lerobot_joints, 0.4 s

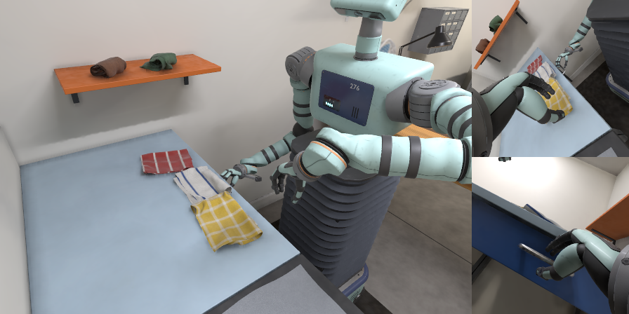R joints -12 -1 12 82 150 -59 -108, 391 -230 714, 79 41 -45, 49 0 87, 36, tips 12 15 104, 18 63 106, 3 64 105. L joints 85 71 -78 110 134 -59 -28, 446 140 972, 0 0 -100, 0 100 0, 36, tips 13 -15 104, 18 -64 106, 3 -64 105. Torso joints 235. Base. Camera 864 502 1414, -49 -69 -53, -83 56 3
{"right_j1.pos": -11.8, "right_j2.pos": -1.3, "right_j3.pos": 12.3, "right_j4.pos": 82.5, "right_j5.pos": 149.9, "right_j6.pos": -58.8, "right_j7.pos": -108.1, "right_grip.pos": 44, "right_thumb_x.pos": 12.2, "right_thumb_y.pos": 15.1, "right_thumb_z.pos": 104.3, "right_index_x.pos": 18.0, "right_index_y.pos": 63.2, "right_index_z.pos": 105.6, "right_middle_x.pos": 3.4, "right_middle_y.pos": 63.8, "right_middle_z.pos": 105.4, "left_j1.pos": 85.2, "left_j2.pos": 71.3, "left_j3.pos": -77.9, "left_j4.pos": 109.8, "left_j5.pos": 134.3, "left_j6.pos": -59.4, "left_j7.pos": -28.2, "left_grip.pos": 45, "left_thumb_x.pos": 12.5, "left_thumb_y.pos": -15.2, "left_thumb_z.pos": 104.3, "left_index_x.pos": 17.8, "left_index_y.pos": -63.9, "left_index_z.pos": 105.6, "left_middle_x.pos": 3.5, "left_middle_y.pos": -63.8, "left_middle_z.pos": 105.4, "t1.pos": 235.0, "forward.pos": 0.0, "left.pos": 0.0, "turn_left.pos": 0.0}

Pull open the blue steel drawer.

{"right_j1.pos": -10.3, "right_j2.pos": -1.2, "right_j3.pos": 11.8, "right_j4.pos": 80.7, "right_j5.pos": 150.3, "right_j6.pos": -58.1, "right_j7.pos": -109.5, "right_grip.pos": 43, "right_thumb_x.pos": 12.3, "right_thumb_y.pos": 16.5, "right_thumb_z.pos": 104.3, "right_index_x.pos": 18.0, "right_index_y.pos": 61.2, "right_index_z.pos": 105.6, "right_middle_x.pos": 3.4, "right_middle_y.pos": 62.3, "right_middle_z.pos": 105.4, "left_j1.pos": 85.3, "left_j2.pos": 71.3, "left_j3.pos": -77.9, "left_j4.pos": 109.8, "left_j5.pos": 134.3, "left_j6.pos": -59.4, "left_j7.pos": -28.2, "left_grip.pos": 44, "left_thumb_x.pos": 12.6, "left_thumb_y.pos": -14.9, "left_thumb_z.pos": 104.3, "left_index_x.pos": 17.7, "left_index_y.pos": -64.0, "left_index_z.pos": 105.6, "left_middle_x.pos": 3.5, "left_middle_y.pos": -64.0, "left_middle_z.pos": 105.4, "t1.pos": 234.5, "forward.pos": 0.1, "left.pos": 0.1, "turn_left.pos": 0.0}
